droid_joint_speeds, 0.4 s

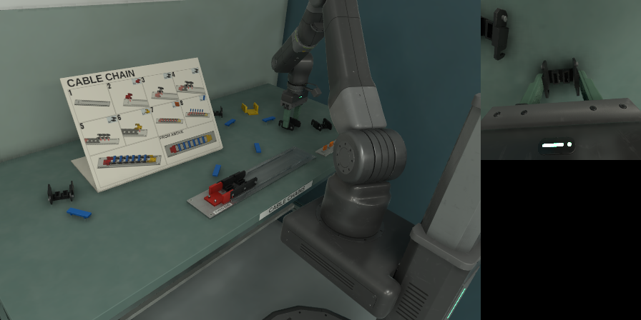R joints 26 51 78 0 51 145, 533 -298 26, 0 0 -100, -16 99 0, 56. Torso joints 478. Base. Camera -262 686 593, 63 -59 -52, -65 -76 8

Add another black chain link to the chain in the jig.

[-0.07, -0.27, 0.13, 0.00, 0.14, -0.16, 0.58, 0.000, 0.000, 0.000, 0.000]
